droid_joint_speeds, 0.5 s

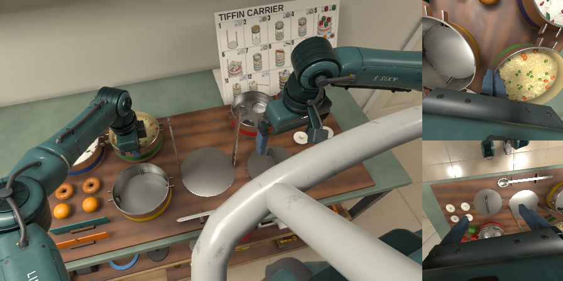R joints 99 46 -84 117 -79 98 -107, 386 -160 253, 0 0 -100, 0 100 0, 110. L joints 91 20 -111 58 103 -74 -61, 589 166 80, -2 0 -100, 99 -12 -2, 3. Torso joints 451. Base. Camera 129 99 748, 52 -18 -83, -35 -94 -2

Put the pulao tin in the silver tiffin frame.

[0.00, 0.00, 0.00, 0.00, 0.00, 0.00, 0.00, 0.00, 0.34, -0.05, 0.12, 0.21, 0.12, -0.31, 0.22, 1.00, 0.001, 0.000, 0.000, 0.000]
